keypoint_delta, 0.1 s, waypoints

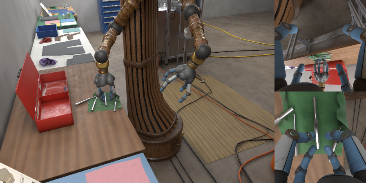R -223 702 1132, 0 100 0, 81 0 -59, 40, tips 0 -30 179, 30 0 179, 0 30 179, -30 0 179. L 192 615 1058, -50 86 10, 45 36 -81, 160, tips 0 89 179, 90 0 179, 0 -90 179, -90 0 179. Base. Camera 1599, -2 51 86, 100 3 0

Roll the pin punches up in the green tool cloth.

R535490480497500508503500492t500495500i504500500m500505500r496500500 L500500500498499503502502496t500501500i501500499m500500500r500500499 B500500500
